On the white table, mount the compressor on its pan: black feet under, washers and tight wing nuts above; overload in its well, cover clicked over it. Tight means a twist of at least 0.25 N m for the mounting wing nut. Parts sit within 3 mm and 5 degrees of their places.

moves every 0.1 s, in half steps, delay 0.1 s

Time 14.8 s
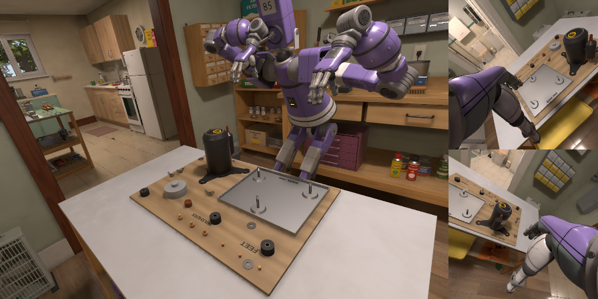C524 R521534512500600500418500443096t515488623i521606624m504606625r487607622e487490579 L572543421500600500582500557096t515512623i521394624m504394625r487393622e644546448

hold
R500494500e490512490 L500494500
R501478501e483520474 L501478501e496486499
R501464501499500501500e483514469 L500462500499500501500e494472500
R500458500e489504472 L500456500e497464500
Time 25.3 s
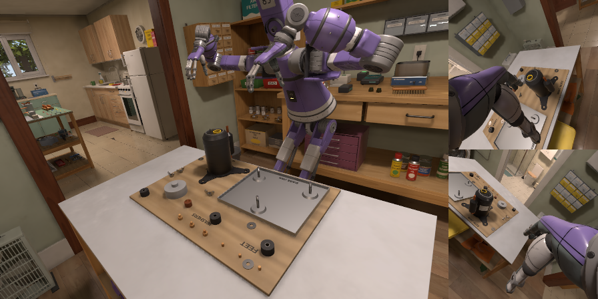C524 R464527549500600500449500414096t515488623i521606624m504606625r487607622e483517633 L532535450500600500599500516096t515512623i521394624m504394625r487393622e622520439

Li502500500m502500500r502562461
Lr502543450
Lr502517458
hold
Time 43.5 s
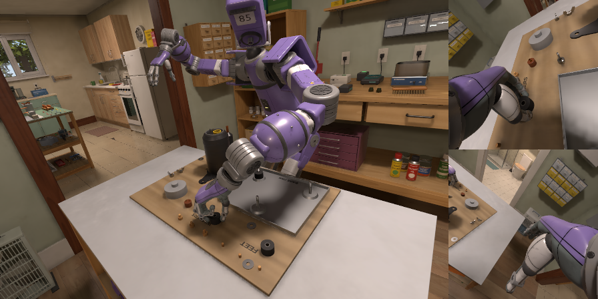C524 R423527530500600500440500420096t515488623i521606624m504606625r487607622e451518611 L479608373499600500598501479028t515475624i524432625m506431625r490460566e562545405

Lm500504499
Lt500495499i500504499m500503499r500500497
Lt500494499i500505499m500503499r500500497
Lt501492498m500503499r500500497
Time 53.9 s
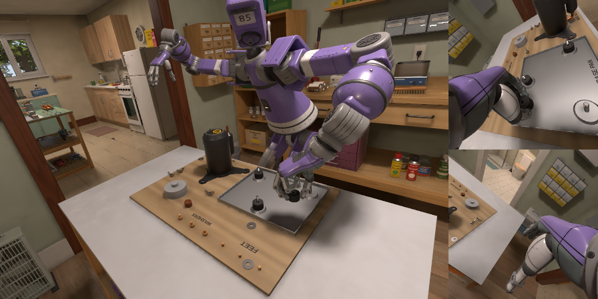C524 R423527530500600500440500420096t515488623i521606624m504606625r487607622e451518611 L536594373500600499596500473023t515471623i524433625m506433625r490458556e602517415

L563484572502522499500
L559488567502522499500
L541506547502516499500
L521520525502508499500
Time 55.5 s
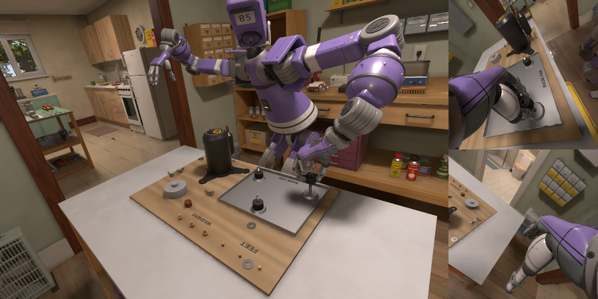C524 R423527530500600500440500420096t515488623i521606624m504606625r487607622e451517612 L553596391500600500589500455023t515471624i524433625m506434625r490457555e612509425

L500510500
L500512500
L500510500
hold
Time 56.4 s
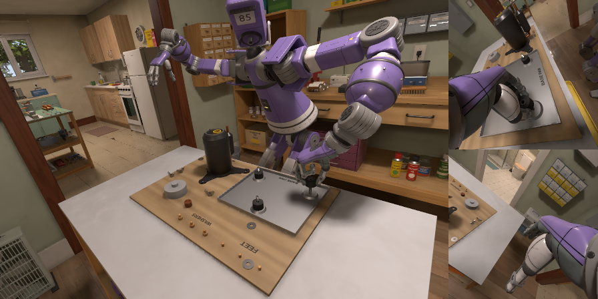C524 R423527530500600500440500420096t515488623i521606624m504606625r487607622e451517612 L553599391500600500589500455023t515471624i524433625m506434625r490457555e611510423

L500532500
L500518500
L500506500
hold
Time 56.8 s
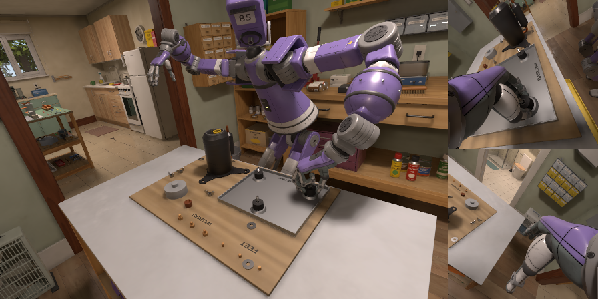C524 R423527530500600500440500420096t515488623i521606624m504606625r487607622e451517612 L553606391500600500589500455023t515471624i524433625m506434625r490457555e609513421

hold
Lt501489497i499507498m500505498
Lt500496499i500502499m500502499
Lt500501500i500499500m500499500
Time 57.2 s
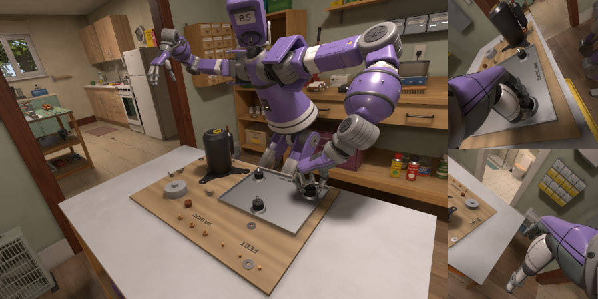C524 R423527530500600500440500420096t515488623i521606624m504606625r487607622e451517612 L553606391500600500589500455024t515472624i524433625m506434625r490457555e609513421

Lt500501500i500499500m500499500
Lt500502500i500498500m500498500
Lt500502500i500497500m500498500
Lt500506500i500495500m500494500r500501502
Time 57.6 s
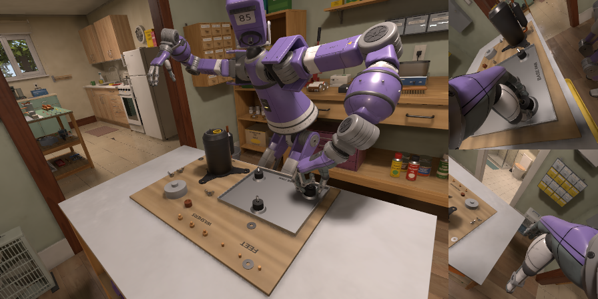C524 R423527530500600500440500420096t515488623i521606624m504606625r487607622e451517612 L553606391500600500589500455028t515474624i524430625m506431625r490457555e609513421

Lt500509500i500493500m500492500r500501505
Lr500501505
Lr500501505
Lr500501505
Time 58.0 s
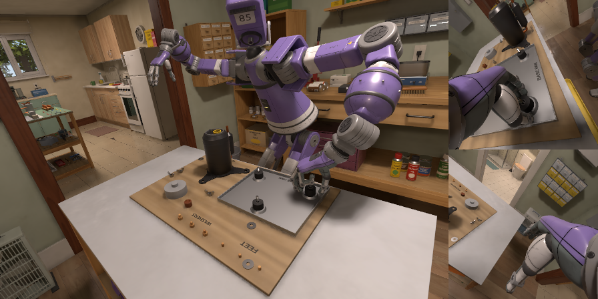C524 R423527530500600500440500420096t515488623i521606624m504606625r487607622e451517612 L553606391500600500589500455044t515482624i524423625m506424625r490458560e609513421

Lr500501505
Lr500501503
hold
hold
L500478500
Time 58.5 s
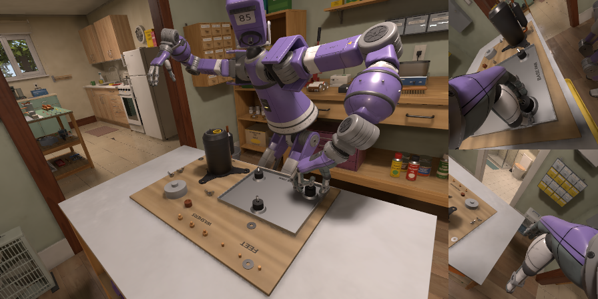C524 R423527530500600500440500420096t515488623i521606624m504606625r487607622e451517612 L553606391500600500589500455045t515483624i524423625m506423625r490460566e609513421

L500454500
L500434500
L500426500
L500436500
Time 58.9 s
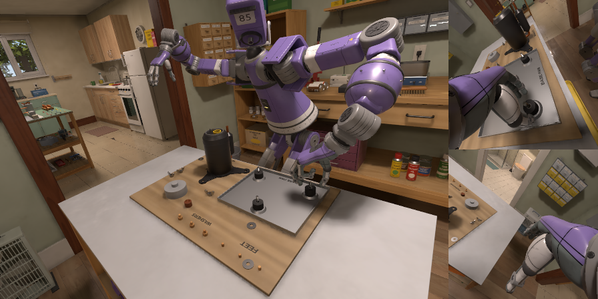C524 R423527530500600500440500420096t515488623i521606624m504606625r487607622e451517611 L553597391500600500589500455045t515483624i524423625m506423625r490460566e612510424

L500454500
L500478500
hold
L500500500
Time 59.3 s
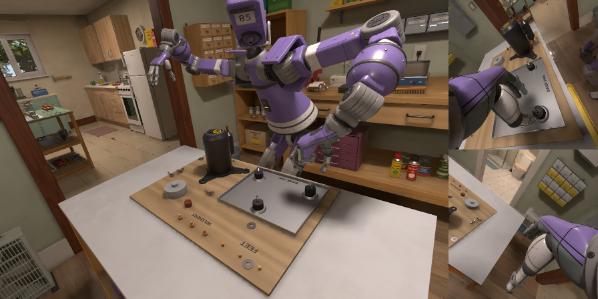C524 R423527530500600500440500420096t515488623i521606624m504606625r487607622e451517611 L553587391500600500589500455045t515483624i524423625m506423625r490460566e614506427

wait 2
Lt500506501i500492500m500496500r500500501
Lt499523500i499474496m500482499r499498516
Lt498539493i498461490m499466494r497475542
Lt500543484i497458483m498460488r496439546
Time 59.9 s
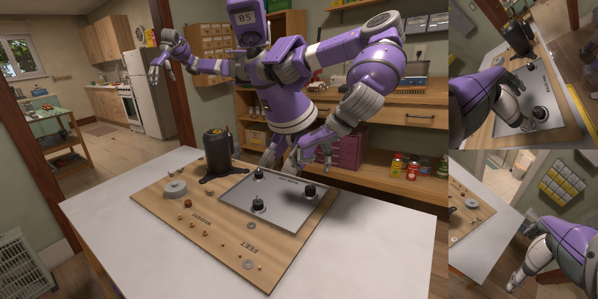C524 R423527530500600500440500420096t515488623i521606624m504606625r487607622e451517612 L553587391500600500589500455074t514498625i523406624m506411625r490460576e614506427

Lt501531483i498472485m498467486r497414519
Lm499480490r500435496
Lm500490494
Lt500501497m500496497r501491494
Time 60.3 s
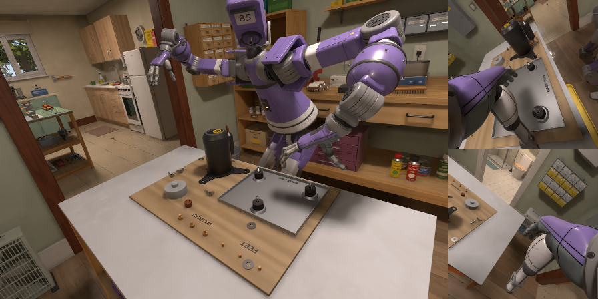C524 R423527530500600500440500420096t515488623i521606624m504606625r487607622e451517612 L553587391500600500589500455096t515536608i521370607m504372610r487374608e614506427

hold
Ri499500500m500493500r500499500 Lr500498499
Ri497500500m500467494r500480501
Ri495500500m501445473r501448487
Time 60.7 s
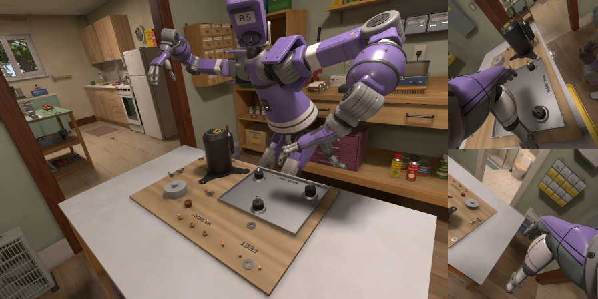C524 R423527530500600500440500420096t515488623i520606624m504601625r487605622e451517612 L553587391500600500589500455096t515536606i521370607m504369608r487369604e614506427

Ri495500500m502450457r502438457
Rm502473461r502459447
hold
Rm500497492r501498487
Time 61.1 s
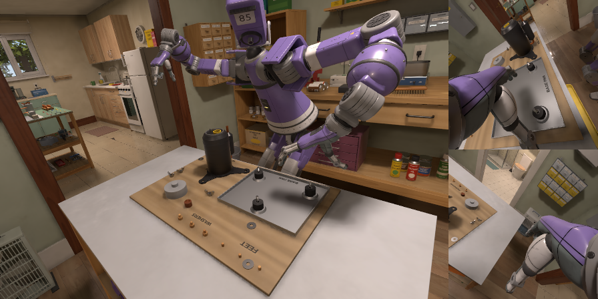C524 R423527530500600500440500420072t515488623i515605624m506544581r489540575e451517612 L553587391500600500589500455096t515536606i521370607m504369608r487369604e614506427

Rm500500495r500500495
hold
B499501499
B497503497
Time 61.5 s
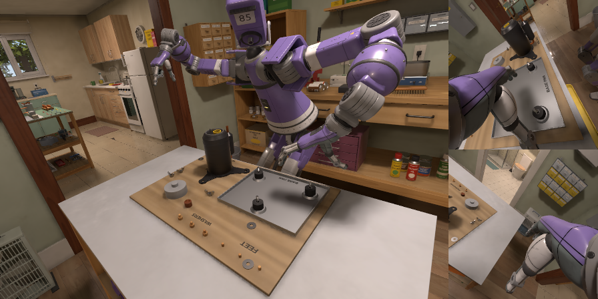C524 R423527530500600500440500420072t515488623i515605624m506544575r490540567e451517612 L553587391500600500589500455096t515536606i521370607m504369608r487369604e614506427

B493507493
B489512488
B486517484
B483521481
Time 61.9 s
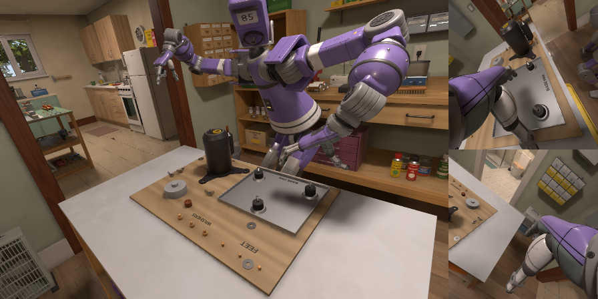C524 R428527532500600500438500422072t515488623i515605624m506544575r490540566e457517612 L554587390500600500588500452096t515536606i521370607m504369608r487369604e615506425

B480525477
B477528473
B475531471
B473534468
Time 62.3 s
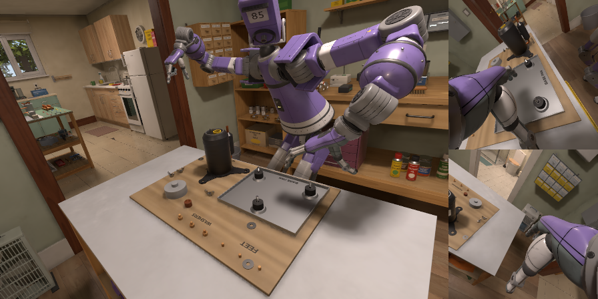C524 R441527535500600500432500426072t515488623i515605624m506544575r490540566e474517613 L557587384500600500584500446096t515536606i521370607m504369608r487369604e620506416

B471536466
B470537465
B469540463
B469540463
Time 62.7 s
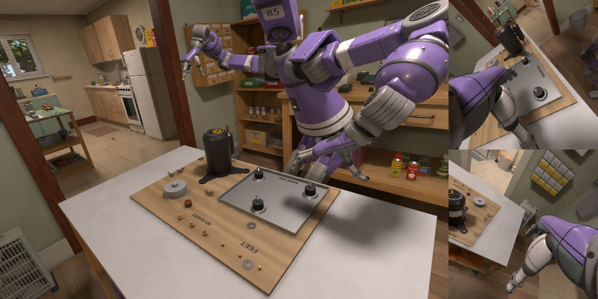C524 R460527538500600500425500434072t515488623i515605624m506544575r490540566e500517613 L560587376500600500578500438096t515536606i521370607m504369608r487369604e626506402

B468540463
B468540463
B469538464
B471537465
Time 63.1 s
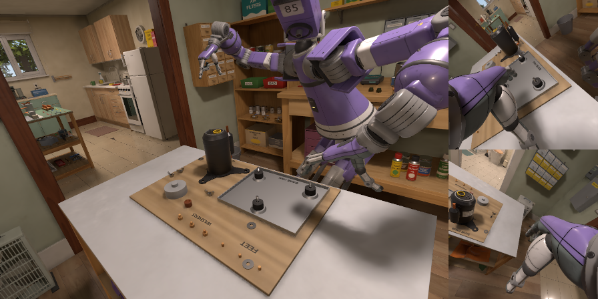C524 R481527539500600500418500442072t515488623i515605624m506544575r490540566e530517609 L563587367500600500571500430096t515536606i521370607m504369608r487369604e631506385

B472535467
B474533470
B476530472
B478527475
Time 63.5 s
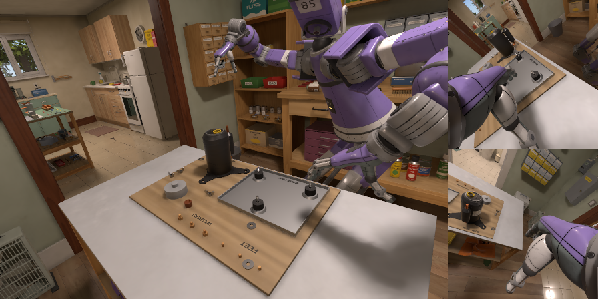C524 R499527538500600500413500450072t515488623i515605624m506544575r490540566e555517603 L564587359500600500564500423096t515536606i521370607m504369608r487369604e634506370

B481523478
B484519481
B487515485
B490511489
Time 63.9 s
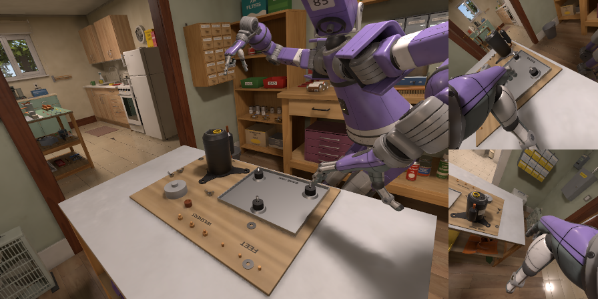C524 R511527536500600500410500456072t515488623i515605624m506544575r490540566e572517597 L565587354500600500559500419096t515536606i521370607m504369608r487369604e635506360

B494507494
hold
hold
hold
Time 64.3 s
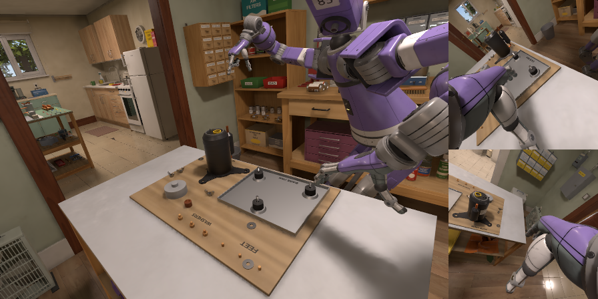C524 R514527535500600500410500457072t515488623i515605624m506544575r490540566e578517595 L565587352500600500558500418096t515536606i521370607m504369608r487369604e635506356

hold
hold
hold
hold
